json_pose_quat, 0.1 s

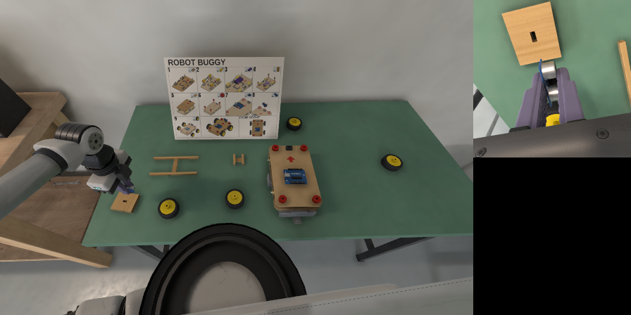R 563 281 86, 0 0 -100, 96 -27 0, 12. Base. Head -7 54. Camera 242 -9 634, 58 -7 -81, -13 -99 0
{"arm": {"position": [0.563, 0.281, 0.086], "rotation": [0.001, -0.796, -0.605, -0.002], "gripper": 0.012}, "base": [0.000, 0.000, 0.000], "head": [-0.128, 0.948]}

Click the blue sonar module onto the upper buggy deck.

{"arm": {"position": [0.574, 0.224, 0.102], "rotation": [0.001, -0.791, -0.612, -0.001], "gripper": 0.000}}
